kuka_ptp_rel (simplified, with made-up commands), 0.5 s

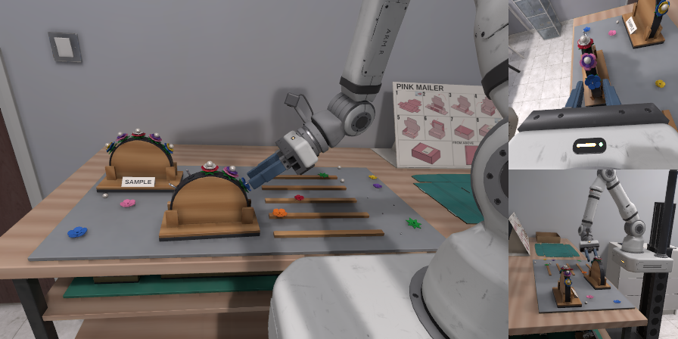R joints -5 31 137 83 54 -158, 400 210 121, -5 80 -60, 99 -2 -11, 36. Torso joints 538. Base. Camera -102 277 367, 91 -12 -41, -10 -99 5

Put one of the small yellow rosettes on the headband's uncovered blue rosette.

PTP_REL {A1 -4.94, A2 -0.33, A3 -13.65, A4 -21.45, A5 -9.74, A6 19.48}
GRIP(33.6)
